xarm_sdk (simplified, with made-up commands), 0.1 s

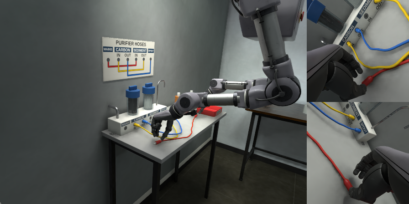R 356 -206 40, 19 -19 -96, 86 51 6, 29, tips 15 25 124, 22 69 125, 5 68 125, -11 40 66, -27 38 59. L 321 251 41, 11 25 -96, -98 18 -7, 24, tips 15 -27 124, 22 -67 125, 5 -66 126, -11 -40 66, -27 -38 59. Base. Camera -129 897 421, 58 -76 -27, -79 -62 4
right.set_servo_cartesian([356.4, -206.0, 39.6, 176.2, 15.3, 120.0])
right.set_gripper_position(253)
right.move_thumb(14.7, 25.1, 124.2)
right.move_index(22.4, 68.8, 125.4)
right.move_middle(5.0, 68.5, 125.4)
right.move_ring(-11.3, 40.0, 65.8)
right.move_little(-27.1, 37.9, 59.1)
left.set_servo_cartesian([320.9, 251.0, 40.6, -176.1, 15.4, -99.6])
left.set_gripper_position(212)
left.move_thumb(14.8, -27.4, 123.9)
left.move_index(22.2, -66.5, 125.4)
left.move_middle(5.0, -66.3, 125.5)
left.move_ring(-11.3, -40.1, 65.9)
left.move_little(-27.0, -37.6, 59.0)
base.move(0.0, 0.0, 0.0)

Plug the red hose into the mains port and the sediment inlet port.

right.set_servo_cartesian([356.0, -206.0, 25.0, 176.2, 15.3, 120.3])
right.set_gripper_position(252)
right.move_thumb(14.9, 25.1, 123.6)
right.move_index(22.5, 68.6, 125.4)
right.move_middle(5.0, 69.0, 125.0)
right.move_ring(-11.4, 40.0, 65.9)
right.move_little(-27.3, 37.9, 59.0)
left.set_servo_cartesian([319.8, 246.3, 25.5, -176.2, 15.0, -100.2])
left.set_gripper_position(214)
left.move_thumb(14.9, -28.0, 123.2)
left.move_index(22.1, -67.3, 125.3)
left.move_middle(5.0, -66.2, 125.6)
left.move_ring(-11.4, -40.1, 66.0)
left.move_little(-27.0, -37.6, 58.4)
base.move(0.2, 0.0, 0.0)
